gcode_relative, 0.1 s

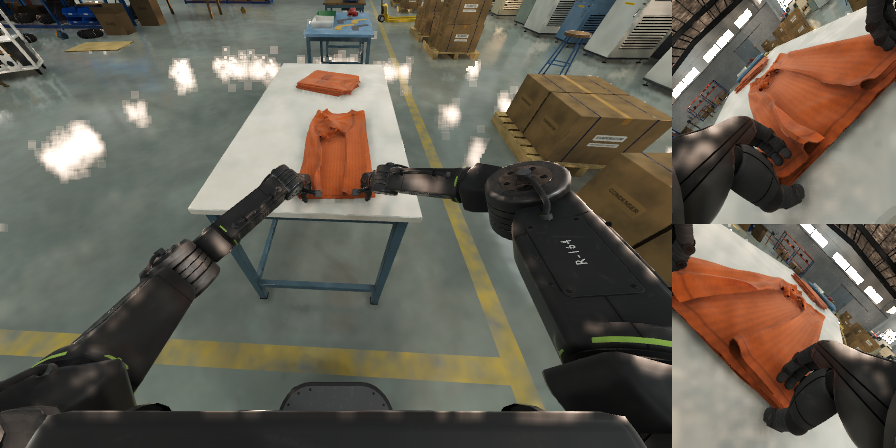R 706 -101 836, 17 2 -99, 98 14 17, 31, tips 12 18 104, 18 61 105, 4 62 105, -10 62 102, -24 64 92. L 698 100 836, 17 -2 -99, -98 11 -17, 31, tips 12 -18 104, 18 -61 105, 3 -61 105, -11 -62 102, -23 -63 92. Base. Head 0 50. Camera 129 0 1360, 64 0 -77, 0 -100 0

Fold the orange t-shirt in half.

T1 G91 G1 X0.0 Y0.0 Z0.0 A0.0 B0.0 C0.0 S19.3
T1 M100 (thumb) 0.0 5.0 -2.0
T1 M100 (index) 0.0 -3.0 -1.0
T1 M100 (middle) 0.0 -2.0 -1.0
T2 G91 G1 X1.3 Y-0.3 Z-0.3 A0.0 B0.0 C0.0 S18.5
T2 M100 (thumb) 0.0 -7.0 -2.1
T2 M100 (index) 0.0 3.3 -1.0
T2 M100 (middle) 0.0 1.3 -1.0
